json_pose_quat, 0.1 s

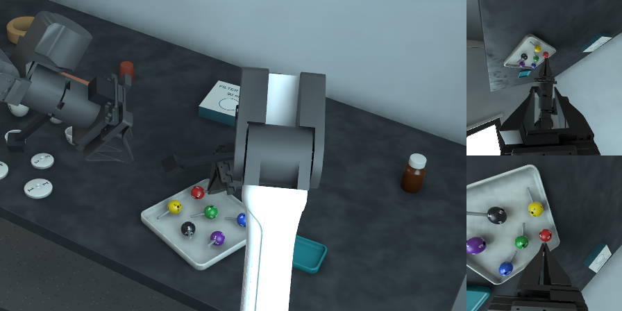R 528 -83 32, 34 27 -90, 74 52 44, 3. L 418 20 159, 52 -64 -57, 85 44 29, 38. Camera -386 -380 852, 76 22 -61, 34 -94 8
{"right": {"position": [0.528, -0.083, 0.032], "rotation": [0.092, 0.447, 0.866, 0.205], "gripper": 0.003}, "left": {"position": [0.418, 0.020, 0.159], "rotation": [0.450, 0.513, 0.721, -0.122], "gripper": 0.038}}

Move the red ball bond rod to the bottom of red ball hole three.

{"right": {"position": [0.529, -0.082, 0.025], "gripper": 0.000}, "left": {"position": [0.418, 0.019, 0.159]}}
